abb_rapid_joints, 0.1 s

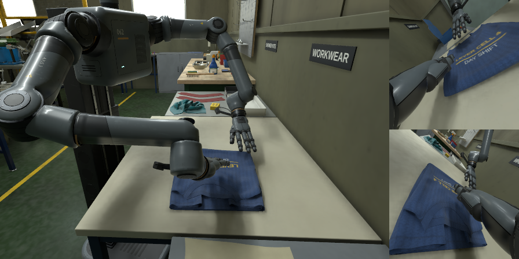R joints 14 58 -32 101 101 -57 -72, 480 -210 842, 6 19 -98, 10 98 20, 28, tips 58 103 74, 33 143 97, 6 153 101, -22 144 97. L joints 84 49 -125 83 -141 -19 -131, 526 103 826, 10 -19 -98, -40 89 -21, 28, tips 58 -103 74, 33 -143 97, 6 -153 102, -22 -141 101. Torso joints 731. Base. Camera 639 -751 1268, -31 87 -39, 94 34 -1
T_ROB_R: MoveAbsJ [13.9,57.7,-31.8,100.7,101.2,-56.6,-71.9], vmax, fine, tool0;
T_ROB_R: g_MoveTo 28.3;
T_ROB_R: Set_thumb [57.7,103.2,73.7];
T_ROB_R: Set_index [33.3,142.6,96.6];
T_ROB_R: Set_middle [5.6,153.4,100.9];
T_ROB_R: Set_ring [-21.9,144.1,97.2];
T_ROB_L: MoveAbsJ [84.1,48.8,-124.8,83.1,-140.9,-19.2,-131.4], vmax, fine, tool0;
T_ROB_L: g_MoveTo 28.2;
T_ROB_L: Set_thumb [57.5,-103.0,74.0];
T_ROB_L: Set_index [33.3,-142.6,96.7];
T_ROB_L: Set_middle [5.6,-152.8,101.5];
T_ROB_L: Set_ring [-21.5,-141.2,101.0];
Set_torso [731.2];
Set_base [0.0,0.0,0.0];

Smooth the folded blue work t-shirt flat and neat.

T_ROB_R: MoveAbsJ [17.0,54.9,-33.0,97.1,99.1,-55.8,-70.3], vmax, fine, tool0;
T_ROB_R: g_MoveTo 28.4;
T_ROB_R: Set_index [33.3,142.5,96.7];
T_ROB_R: Set_middle [5.6,153.6,101.3];
T_ROB_R: Set_ring [-21.7,143.8,97.5];
T_ROB_L: MoveAbsJ [83.6,51.9,-124.2,87.4,-140.2,-16.9,-133.8], vmax, fine, tool0;
T_ROB_L: g_MoveTo 28.4;
T_ROB_L: Set_thumb [57.3,-103.2,74.1];
T_ROB_L: Set_index [33.1,-142.3,96.9];
T_ROB_L: Set_middle [5.6,-153.1,101.7];
T_ROB_L: Set_ring [-21.5,-144.3,96.9];
